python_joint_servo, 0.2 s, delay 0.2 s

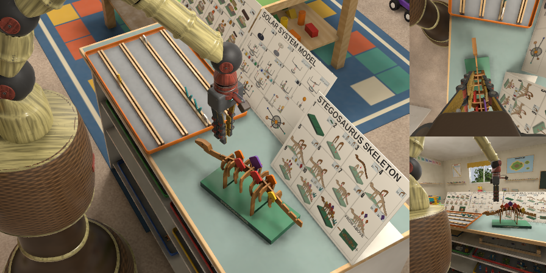R joints 7 17 27 89 -1 46 -131, 610 -78 227, 0 -1 -100, 82 57 -1, 20. Torso joints 249. Camera 462 -1217 1466, 5 67 -74, 100 -9 -1
arm.servo_j([0.130, 0.301, 0.477, 1.560, -0.014, 0.798, -2.293])
arm.gripper.move(0.020)
torso.move(0.249)

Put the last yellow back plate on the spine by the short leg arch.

arm.servo_j([-0.011, 0.189, 0.545, 1.716, -0.002, 0.686, -2.126])
